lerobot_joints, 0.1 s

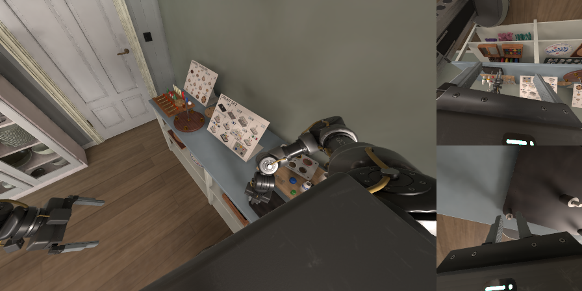R joints 54 52 -107 118 -55 -40 17, 284 -321 61, 1 0 -100, -77 -63 -1, 28. L joints 102 63 -119 126 -43 14 55, 389 250 319, -7 -57 -82, 99 -13 0, 110. Torso joints 893. Base. Camera 119 -35 815, 58 -29 -76, -45 -89 0
{"right_j1.pos": 53.5, "right_j2.pos": 52.5, "right_j3.pos": -107.2, "right_j4.pos": 118.2, "right_j5.pos": -54.9, "right_j6.pos": -40.4, "right_j7.pos": 16.7, "right_grip.pos": 26, "left_j1.pos": 101.5, "left_j2.pos": 63.1, "left_j3.pos": -119.0, "left_j4.pos": 126.1, "left_j5.pos": -43.3, "left_j6.pos": 14.3, "left_j7.pos": 55.1, "left_grip.pos": 100, "t1.pos": 893.1, "forward.pos": 0.0, "left.pos": 0.0, "turn_left.pos": 0.0}

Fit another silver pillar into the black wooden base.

{"right_j1.pos": 57.7, "right_j2.pos": 54.4, "right_j3.pos": -108.1, "right_j4.pos": 122.6, "right_j5.pos": -58.9, "right_j6.pos": -39.7, "right_j7.pos": 24.1, "right_grip.pos": 26, "left_j1.pos": 101.5, "left_j2.pos": 63.1, "left_j3.pos": -119.0, "left_j4.pos": 126.1, "left_j5.pos": -43.2, "left_j6.pos": 14.2, "left_j7.pos": 55.1, "left_grip.pos": 100, "t1.pos": 893.5, "forward.pos": 0.0, "left.pos": 0.0, "turn_left.pos": 0.0}
